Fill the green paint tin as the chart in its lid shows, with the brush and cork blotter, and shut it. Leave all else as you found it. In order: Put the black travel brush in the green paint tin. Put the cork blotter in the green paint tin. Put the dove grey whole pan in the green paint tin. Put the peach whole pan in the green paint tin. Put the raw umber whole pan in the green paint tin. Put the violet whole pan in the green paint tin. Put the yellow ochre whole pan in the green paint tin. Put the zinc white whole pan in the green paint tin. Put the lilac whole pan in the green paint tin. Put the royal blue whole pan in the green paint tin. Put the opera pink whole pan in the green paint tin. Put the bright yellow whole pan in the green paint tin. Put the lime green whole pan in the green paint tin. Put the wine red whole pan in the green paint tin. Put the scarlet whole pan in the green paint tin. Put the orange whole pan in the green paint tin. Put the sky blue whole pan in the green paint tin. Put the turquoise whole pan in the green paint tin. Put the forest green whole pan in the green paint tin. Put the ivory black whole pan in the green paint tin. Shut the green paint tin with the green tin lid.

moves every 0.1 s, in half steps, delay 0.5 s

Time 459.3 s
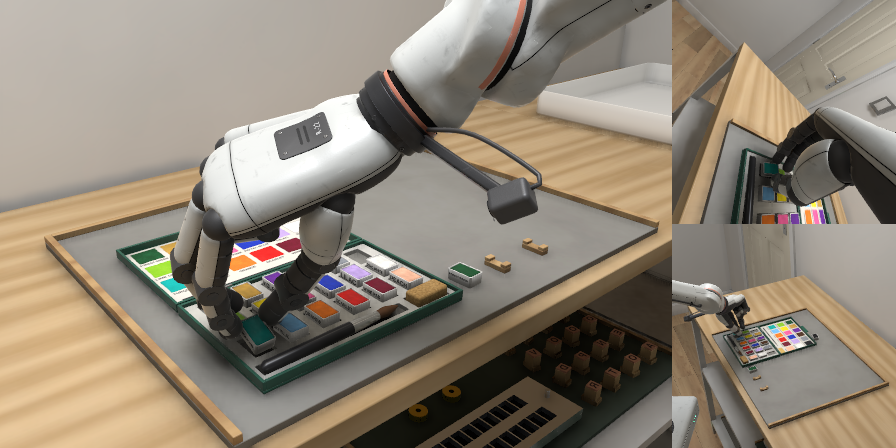C524 R481573366476592530405484473013t521550677i533585679m509582677r485559584l469557576e610470320

R502500500t500498500i500502500m500503500
Rt500497500i500503500m500503500
Rm500501500
Rt500497500
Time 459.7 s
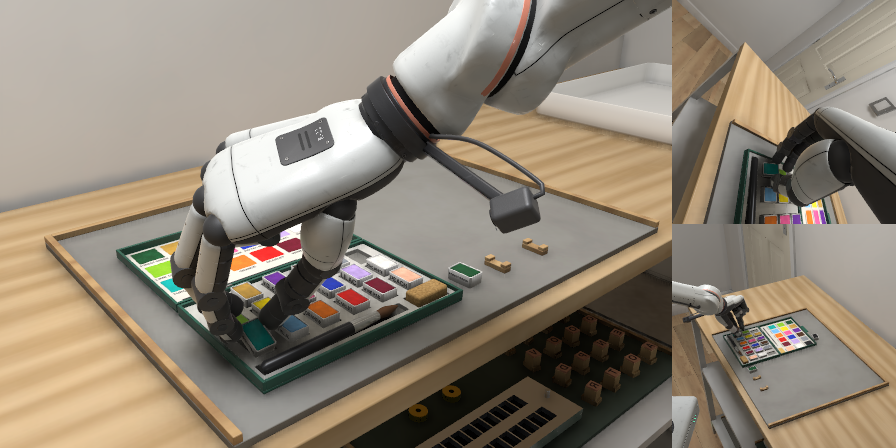C524 R482573365476592530405484473013t521549677i534585678m509582677r485559584l469557576e610470320

Rt501496500
R502494500
R502486500
R502476500t500497501
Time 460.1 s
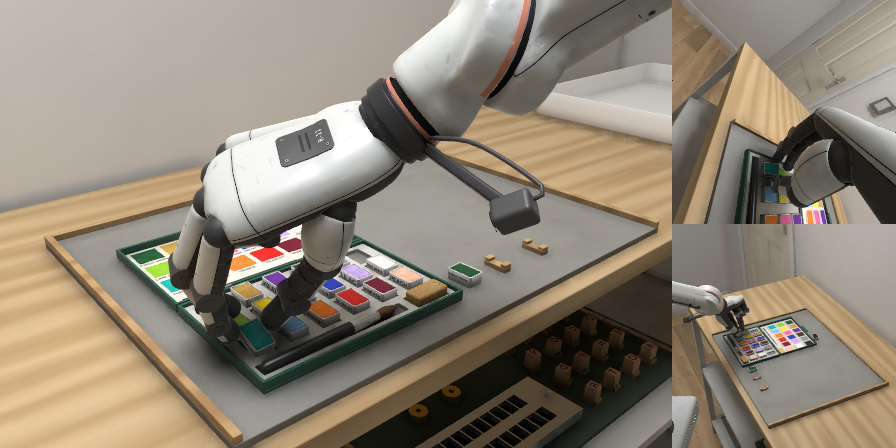C524 R482574365476592530405484473017t521548677i534587679m509585677r485559584l469557576e610470320

R502472502t500500501m500501501r500499503l500499502
R502482502t500501500i500499500m500502501r500498506l500500504
Rr500499506
Rr500499506l500501504
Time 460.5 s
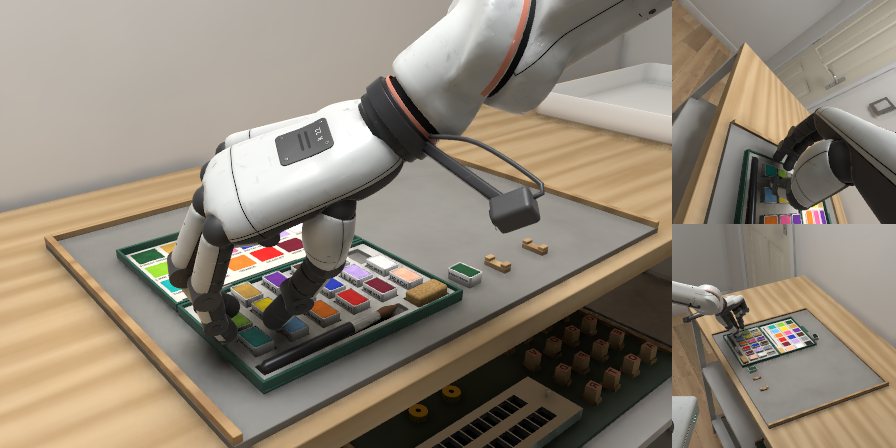C524 R481573365476592530405484473020t521545676i534589679m509585677r485559584l469557576e610470320

Rr500500503l501500502
Rt500498500i500502499m500504500r500500503l501500502
R502494502500502500500t500496500i500504499m500505500r500500502l501499501
R504490502500506500500t500496500l500499501
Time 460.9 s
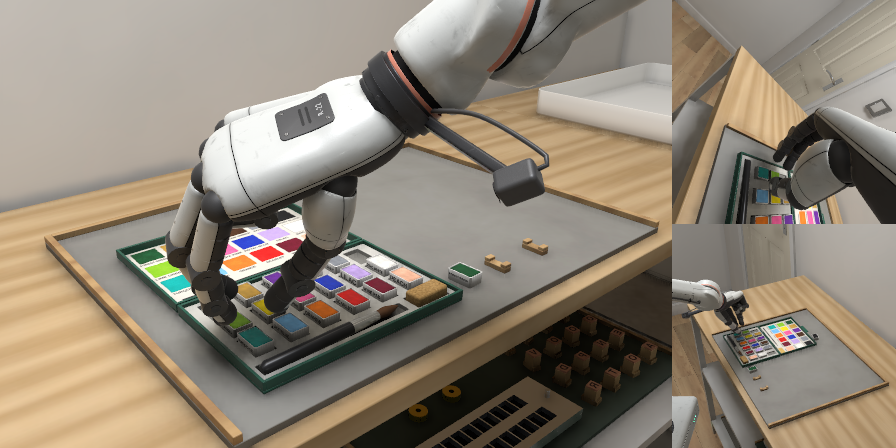C524 R482569365476592530405484473021t521545677i534589679m509586677r486557588l469557579e612470319

R508488503500512500500l500499501
R510490505498516498500l501499501
R513492509498518498500
R511494509498520500500l501499501
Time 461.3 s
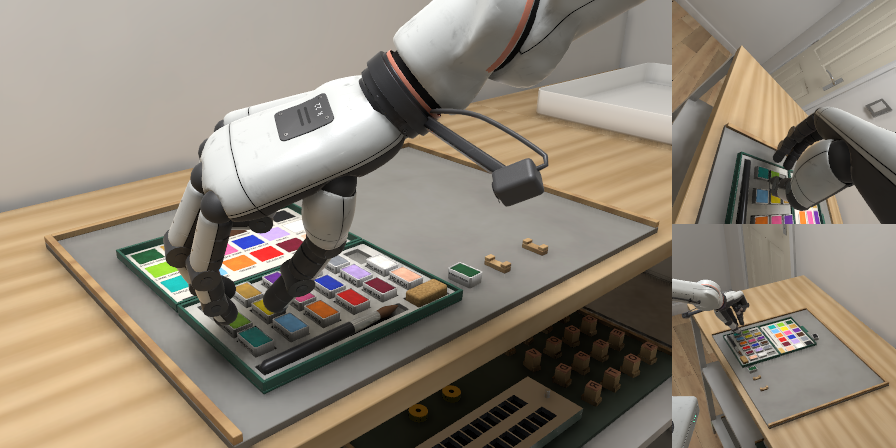C524 R482569365476592530405484473023t521544677i534589678m509589677r486557592l469557582e612470319

R511494507500518500500
R511494507500518498500
R511496507498518498500
R511496507498518500500
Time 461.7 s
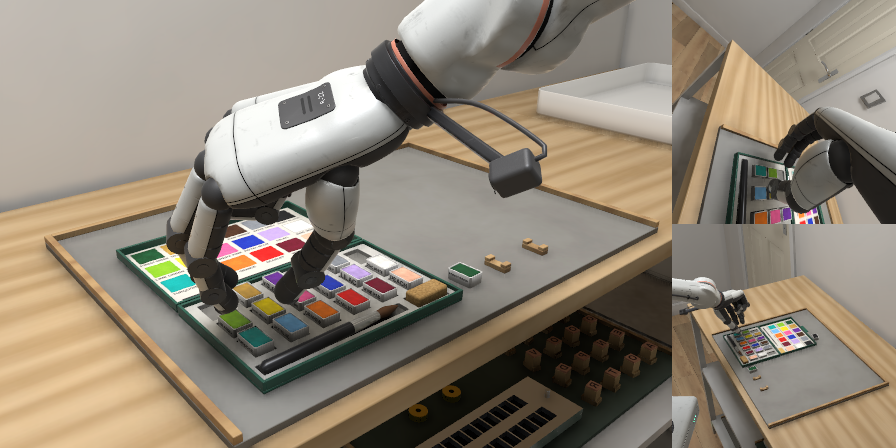C524 R483567366480593531403484483029t521541676i534592678m509592678r486557594l469556584e615471318

R513496509498520500500
R513496509498522498500
R515496511498524498500
R517496513498526498500
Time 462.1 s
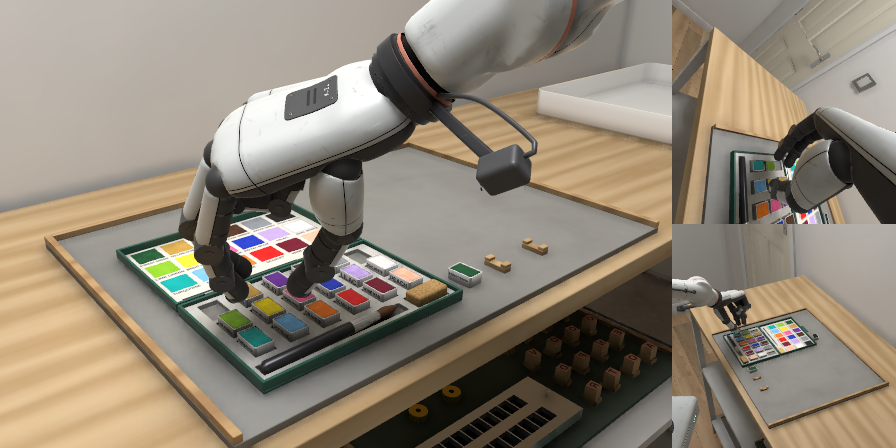C524 R485566368484593532401485495029t521541676i534592678m509592678r486557594l470555584e617471318

R520496516498534498500
R524496520498542498500
R528496524496552500500
R533494527496560500500
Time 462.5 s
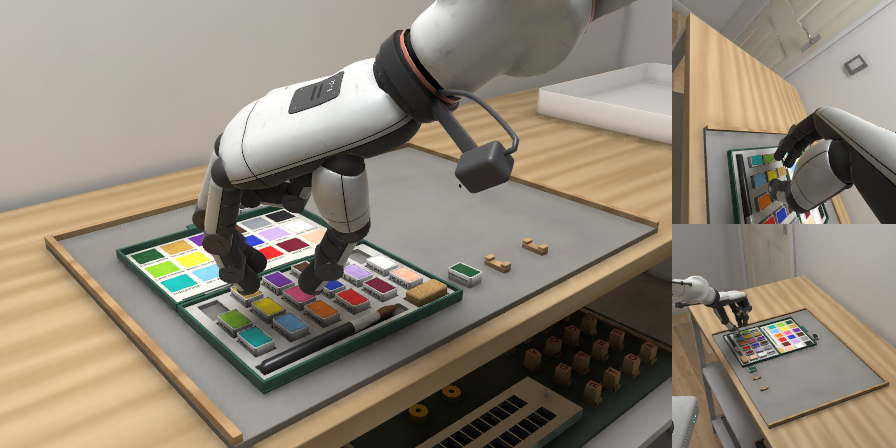C524 R488566369489594532402485510030t521541676i534592678m509592678r486557594l470555584e619471318

R533496529496562500500
R535498529494562501500
R537500529494564501500
R539500529496564500500
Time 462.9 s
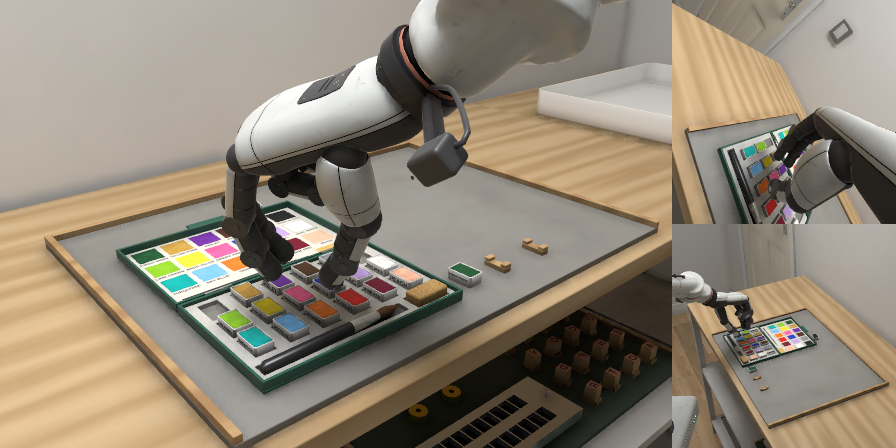C524 R493565373499595531409487539030t521541676i534592678m509592678r486557594l470555584e620471319

R537500529496562500500
R537502529496562502500
R541504531496564502500
R541504531496564502500
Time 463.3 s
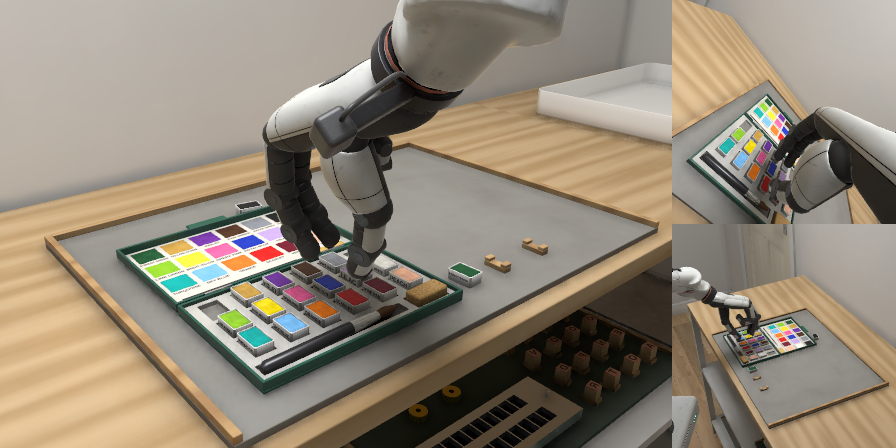C524 R501565379510597523436488576030t521541676i534592678m509592678r486557594l470555584e616471321

R541504529498562502500
R540504527498564504500
R540506527498562504500
R540506527498562504500
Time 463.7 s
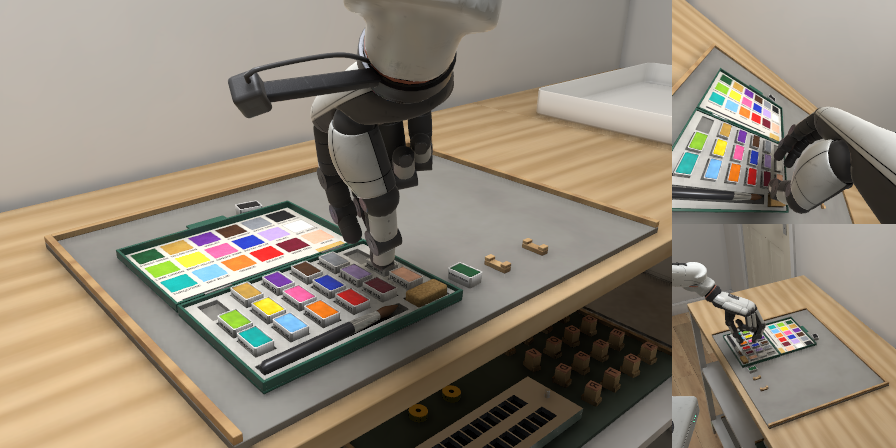C524 R508565384515598515472490595030t521541676i534592678m509592678r486557594l470555584e608470323

R542508526500564504500
R542508526500564504500
R540510527500562504500
R540510527500562504500
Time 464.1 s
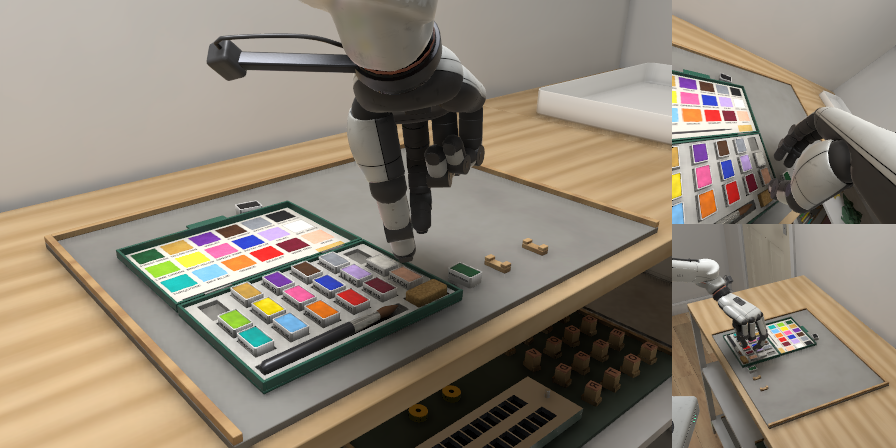C524 R517565390514599505525492597030t521541676i534592678m509592678r486557594l470555584e599469325

R540512523502560504500
R536514521502554504500
R525514516502538502500
R517514509500526500500
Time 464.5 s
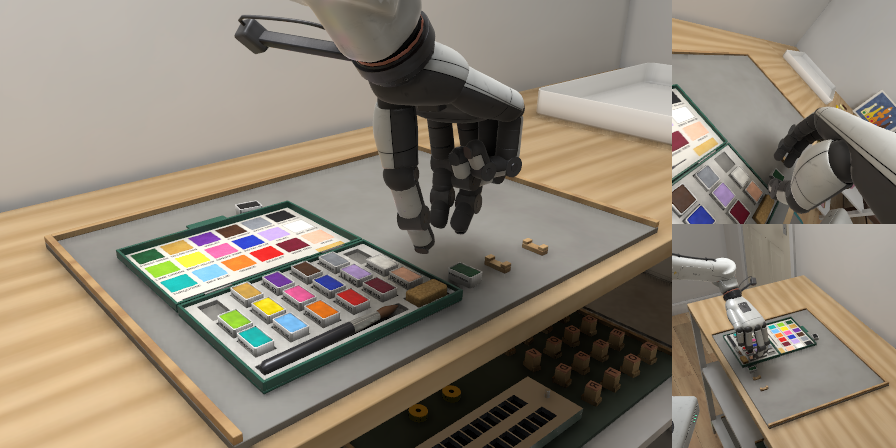C524 R525567396510599499566494575030t521541676i534592678m509592678r486557594l470555584e591470329

R510508503
hold
R502500500500500500500
R502500500
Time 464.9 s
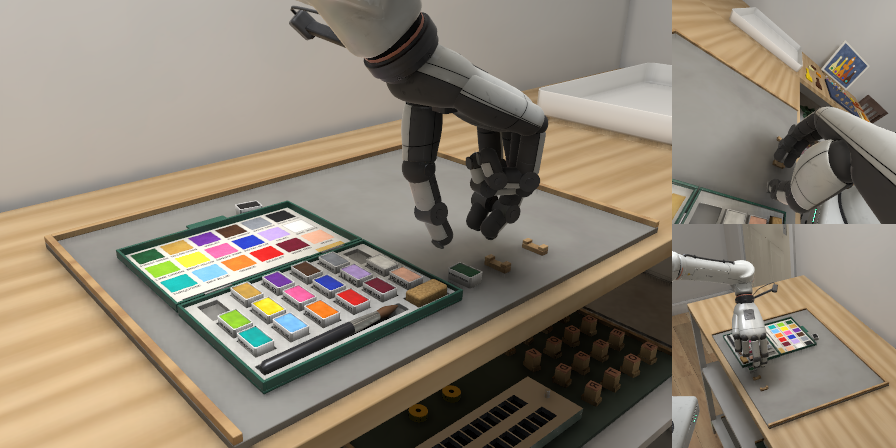C524 R533570401506600498591496541030t521541676i534592678m509592678r486557594l470555584e585471334

hold
R504508498
R502520498498500500500
R502522500
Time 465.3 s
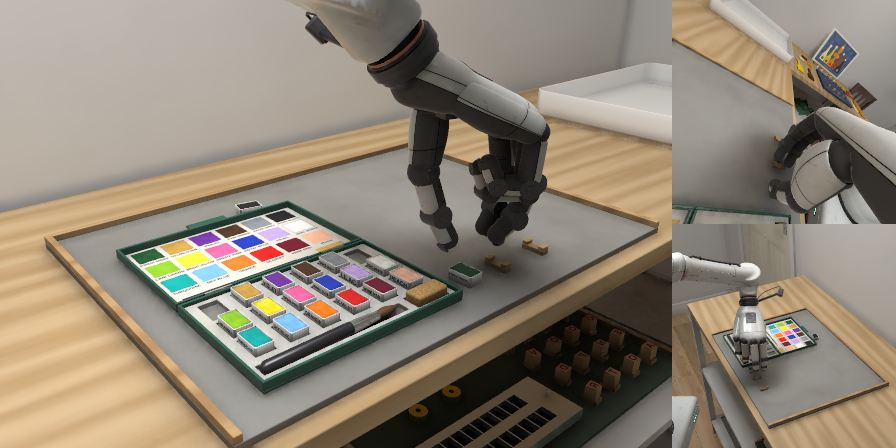C524 R534571402505600497594496534030t521541676i534592678m509592678r486557594l470555584e583472336

R502516500
R504506500
R506500497
R509498491
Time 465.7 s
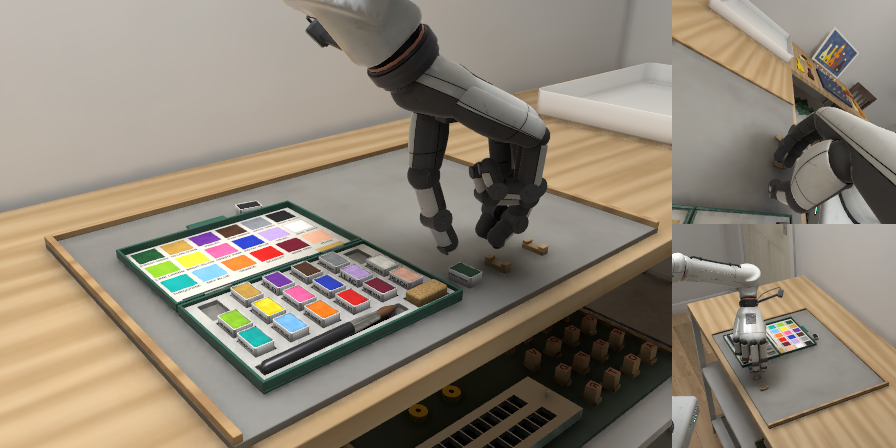C524 R534573402506600497594496534030t521541676i534592678m509592678r486557594l470555584e583472336

R515498483
R518498480
R518500480
R518500480
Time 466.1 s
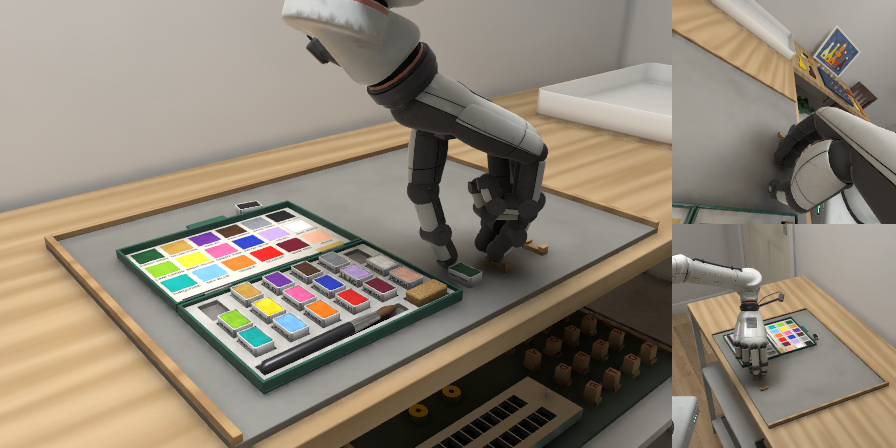C524 R534576402506600496594496534030t521541676i534592678m509592678r486557594l470555584e581473337

R517498482
R511492489
R505486490500500500500
R502480460504500504500
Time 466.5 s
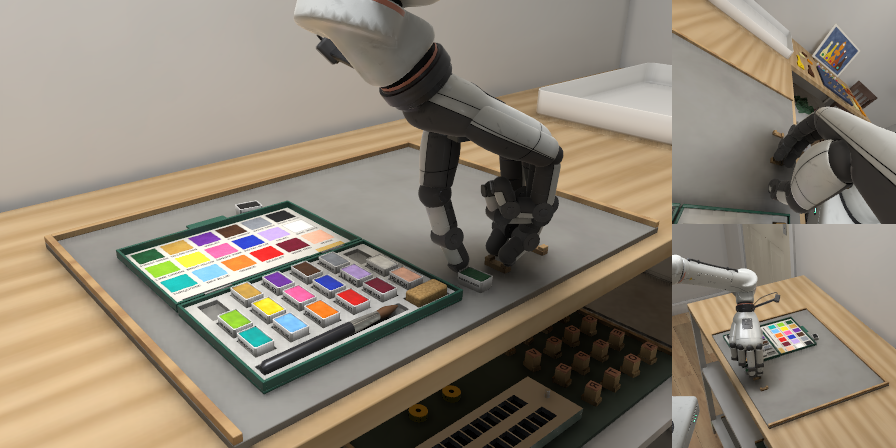C524 R537576398505600497594496534029t521541676i534592678m509592678r486557594l470555584e584472335

R504478431509500507500
R505484445507500507500
hold
hold
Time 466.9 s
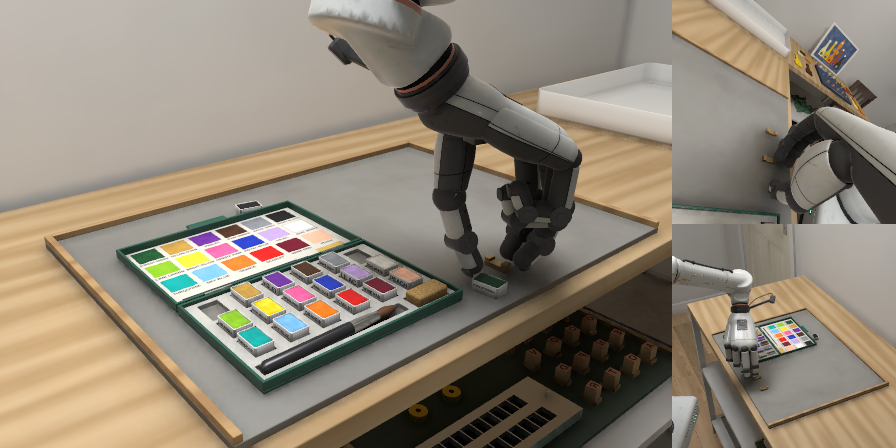C524 R540575395505600497594496534029t521541676i534592678m509592678r486557594l470555584e588471333

hold
R502504502498488498500
R502510504498478498500
R502518504500484500500
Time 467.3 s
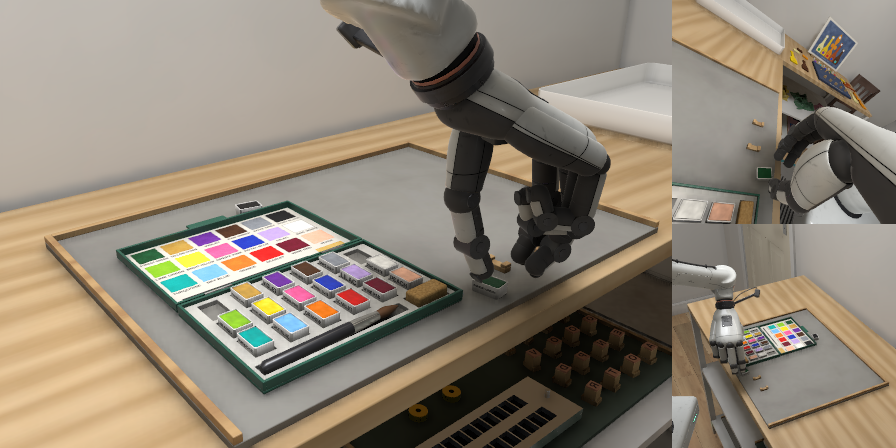C524 R540571385501600502594499534030t521541676i534592678m509592678r486557594l470555584e596470327

R504524502t500502500i500499500m500498500
R502522500t500503499i500501500m500499500
R502516500500500500500t500504499i500499500m500499500r500501496l500501497
R502508500t500504500i500497500m500496500r500501500l501500500
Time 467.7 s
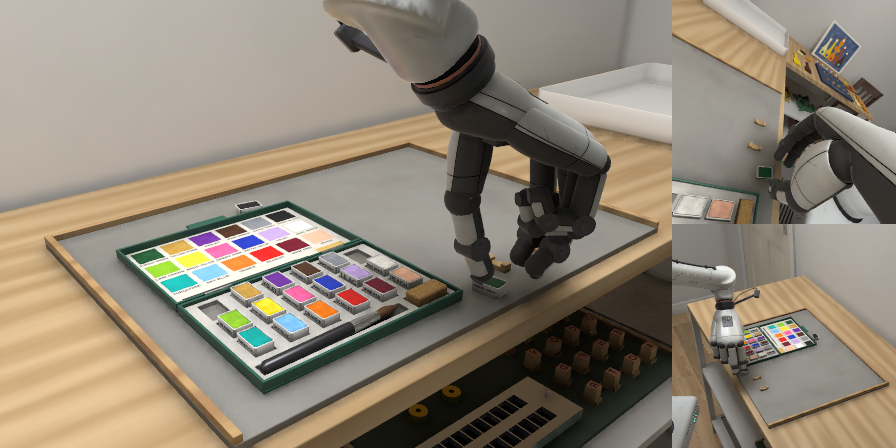C524 R540572386502600500592498539030t521541676i534592678m509592678r486557594l470555584e596470327

Rt500508501i500491501r500500501l500500501
Ri500490501m500496501
Rt500503500i500495500m500496500l500500501
Rt500499500i500499499m500495500
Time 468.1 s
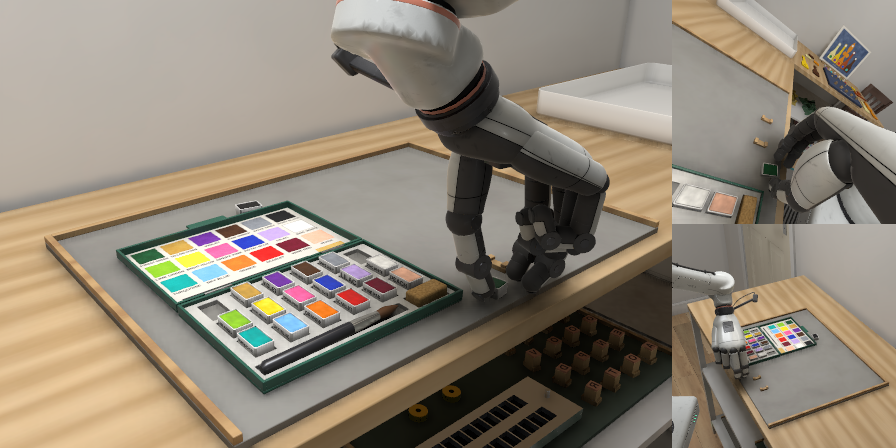C524 R540577386502600501590498543027t522543676i534592678m509591678r486557594l470555584e596470327

R502500500t500504498i499495498m500499499r500500499
Rt500507498i499494499m500500499r500500496l501501497
Rl501501496
R502494500t501506499r500500496
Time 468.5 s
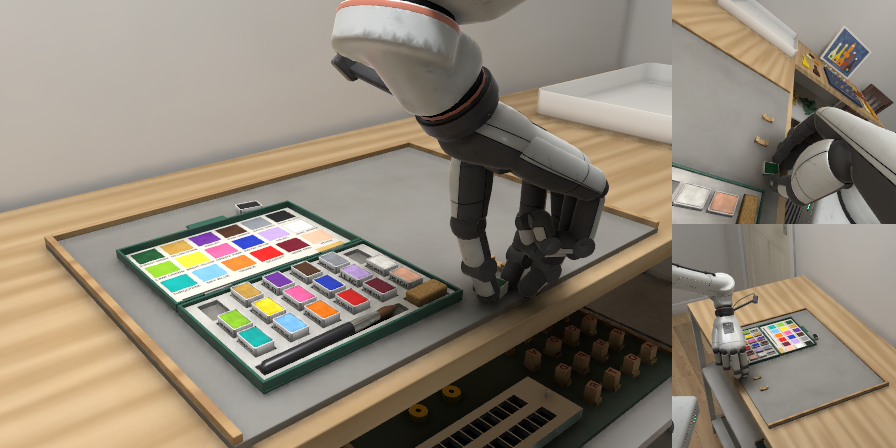C524 R540578386502600501590498543016t522549677i534585679m509586678r486557594l469555585e596470327

R502488500r500500496l501501496
R502480500r500500496
R500476500500496500500r500501496l500501497
R488472499498484498500
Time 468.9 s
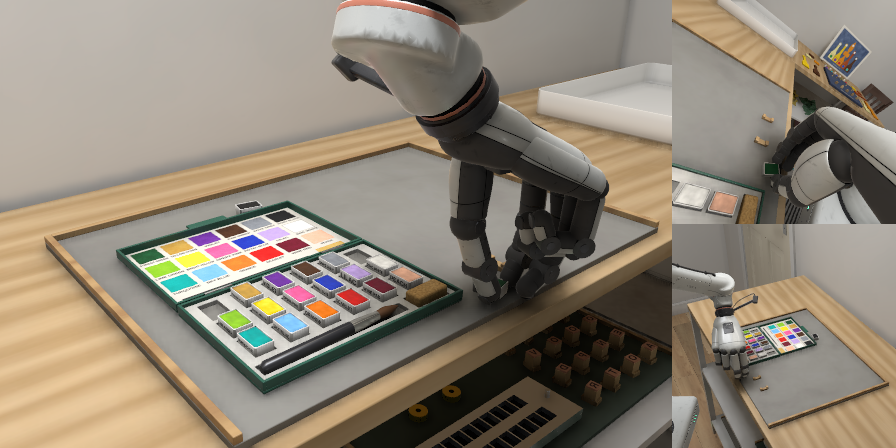C524 R540578386502600500590498543014t521549676i534584679m509584677r486557592l470556583e596470327

R474472498498470498500t502506499r500501498l500501498
R462476497498454496500r500502498
R454482498497442494500
R449488496497438494500
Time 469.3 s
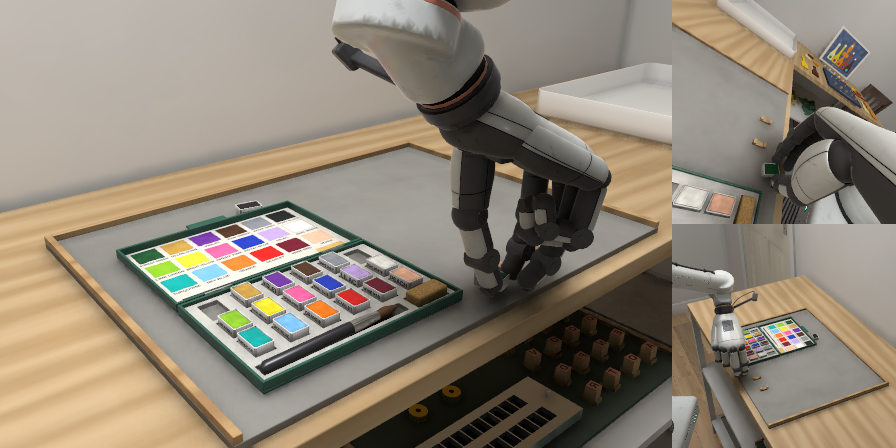C524 R540575386502600501590498544013t520549677i534584679m509584677r486557587l470557578e597470327

R449490494498438496500
R451490494498440496500
R449490494498438496500
R451494494500438496500
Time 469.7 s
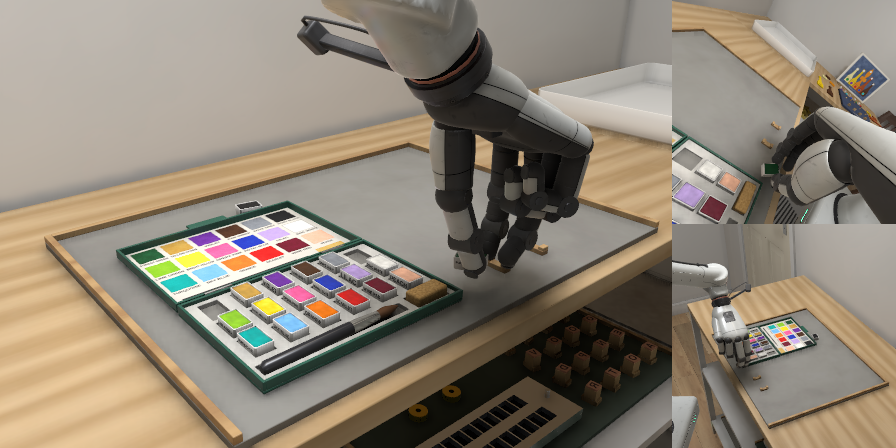C524 R534569385505600499575497566013t521550677i534584679m509584677r486559584l469558576e599469325

R451494494502438496500
R451494494502438498500
R451496494502438498500
R453496494502438498500
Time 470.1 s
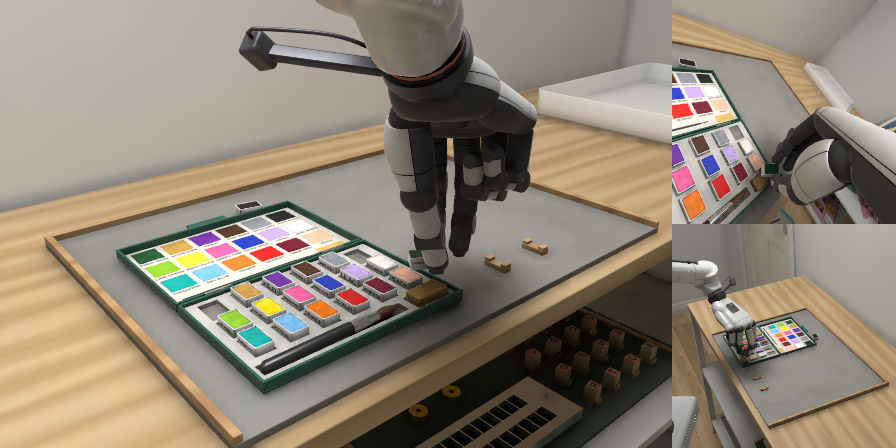C524 R522567385510599501537496593013t521550677i534584679m509584677r486559584l469558576e601469324

R451496492502438498500
R453498492504440500500t503505498i499494498
R453498494504440500500
R453498494504438500500
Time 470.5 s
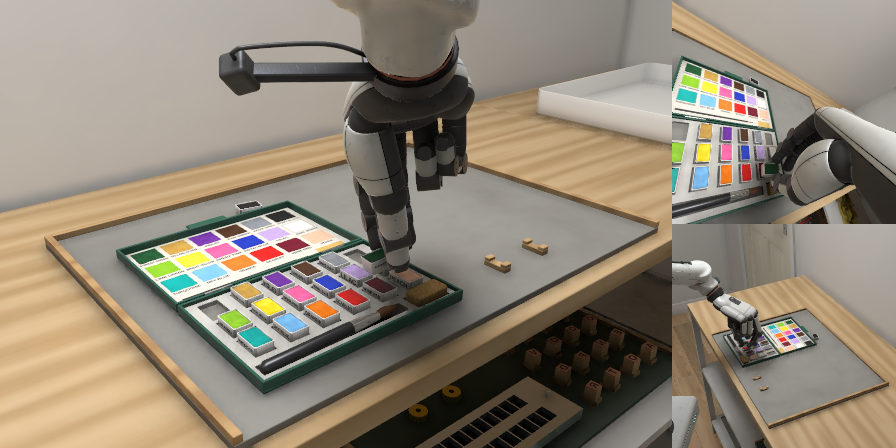C524 R512566384514599507491494599013t521550677i534584679m509584677r486559584l469558576e605469323

R455498494504438502500
R457500494504440502500
R459500494504444504500
R466500497502452504500
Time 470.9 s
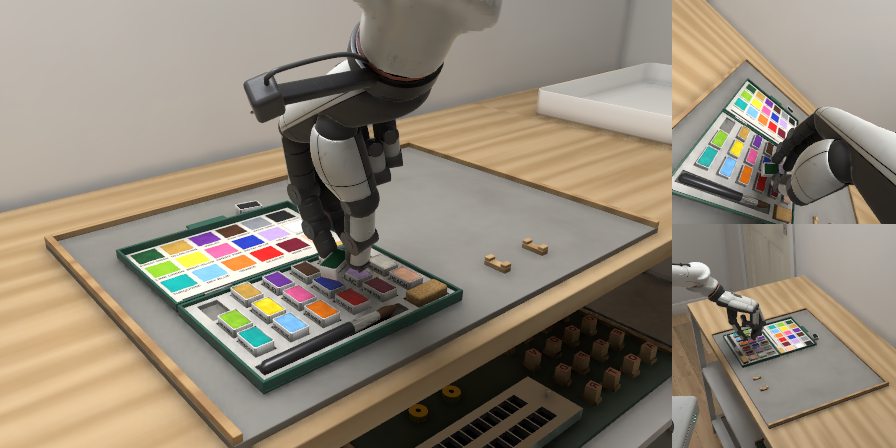C524 R500566383513598516447493585013t521549677i534584679m509584677r486559584l469558576e608470323

R472500498502458504500
R476498500502466504500
R480500500502472504500
R482502500500474504500
